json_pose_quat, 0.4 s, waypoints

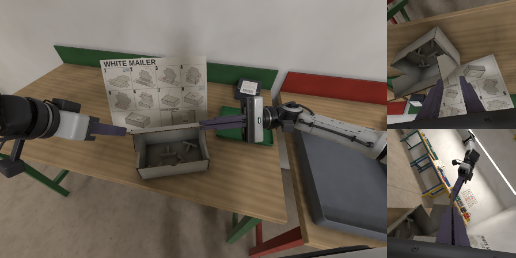R 454 -84 223, -1 100 0, 61 0 79, 2. L 475 166 217, 52 -34 -78, 43 90 -10, 38. Base. Head -8 48. Camera 147 -11 554, 66 -9 -74, -14 -99 0
{"right": {"position": [0.454, -0.084, 0.223], "rotation": [0.231, -0.222, -0.670, -0.670], "gripper": 0.002}, "left": {"position": [0.475, 0.166, 0.217], "rotation": [0.308, 0.195, 0.924, -0.117], "gripper": 0.038}, "base": [0.000, 0.000, 0.000], "head": [-0.139, 0.839]}

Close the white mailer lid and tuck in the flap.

{"right": {"position": [0.448, -0.085, 0.207], "rotation": [0.095, -0.087, -0.702, -0.700], "gripper": 0.000}, "left": {"position": [0.484, 0.118, 0.246], "rotation": [0.290, 0.394, 0.851, -0.191], "gripper": 0.054}, "head": [-0.142, 0.839]}
